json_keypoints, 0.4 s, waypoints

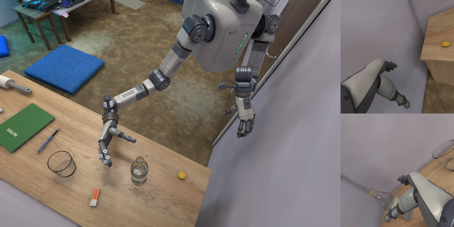R 355 -550 142, 87 49 0, 49 -87 -1, 96, tips 15 -12 123, 21 106 124, 4 106 125, -13 107 122, -28 104 102. L 377 -69 166, 0 0 -100, -100 0 0, 96, tips 15 12 123, 21 -106 124, 4 -106 125, -13 -107 122, -28 -104 102. Camera 649 -569 792, -50 32 -80, 34 93 15
{"right": {"points": [250.6, -609.5, 142.4, 326.2, -499.7, 142.6, 383.6, -600.6, 141.2], "thumb": [14.9, -12.0, 123.1], "index": [21.1, 105.7, 124.2], "middle": [4.0, 106.3, 125.3], "ring": [-12.5, 106.7, 121.6], "little": [-28.1, 104.4, 102.2]}, "left": {"points": [377.3, -69.0, 286.5, 319.2, -69.0, 166.5, 435.2, -68.9, 166.5], "thumb": [15.1, 12.0, 123.1], "index": [21.1, -105.7, 124.2], "middle": [4.0, -106.2, 125.3], "ring": [-12.6, -106.9, 121.5], "little": [-28.2, -104.4, 102.2]}}

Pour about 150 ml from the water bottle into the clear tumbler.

{"right": {"points": [250.6, -609.4, 104.6, 326.1, -499.6, 104.6, 383.6, -600.4, 103.2]}, "left": {"points": [377.2, -68.9, 249.1, 319.1, -68.9, 129.2, 435.1, -68.8, 129.1]}}
